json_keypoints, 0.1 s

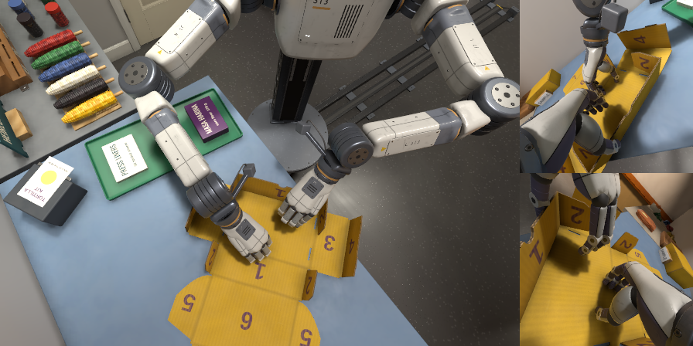R 636 -199 817, 0 0 -100, 64 77 0, 44, tips 14 17 124, 22 76 125, 4 77 125, -13 77 122, -28 79 109. L 556 -92 865, 1 0 -100, -73 68 -1, 67, tips 15 -6 124, 21 -88 125, 4 -88 125, -13 -89 121, -27 -89 109. Base. Camera 735 -216 1537, -36 5 -93, 1 100 5
{"right": {"points": [635.5, -198.7, 937.2, 615.5, -223.5, 817.1, 656.6, -174.0, 817.3], "thumb": [14.1, 17.4, 124.1], "index": [21.9, 76.5, 125.0], "middle": [4.3, 77.0, 124.9], "ring": [-12.5, 77.5, 122.0], "little": [-27.6, 79.3, 108.8]}, "left": {"points": [555.7, -91.7, 985.0, 524.7, -62.7, 864.7, 588.3, -121.8, 865.4], "thumb": [14.6, -6.5, 124.2], "index": [21.0, -88.3, 125.1], "middle": [3.6, -88.3, 125.2], "ring": [-12.8, -88.7, 121.5], "little": [-27.0, -88.7, 109.3]}, "base": [0.0, 0.0, 0.000]}

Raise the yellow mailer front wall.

{"right": {"points": [635.2, -200.1, 926.3, 614.6, -224.7, 806.2, 655.9, -174.8, 806.4], "thumb": [17.3, 16.3, 124.4], "index": [21.8, 76.4, 125.5], "middle": [4.3, 77.1, 124.8], "little": [-27.7, 79.3, 108.8]}, "left": {"points": [575.1, -107.9, 972.8, 530.0, -66.3, 860.2, 595.9, -127.0, 847.7], "thumb": [13.6, -4.5, 124.7], "index": [21.0, -92.8, 125.1], "middle": [3.6, -92.7, 125.2], "ring": [-12.8, -93.3, 121.5], "little": [-27.7, -94.4, 107.3]}, "base": [0.0, 0.0, 0.001]}
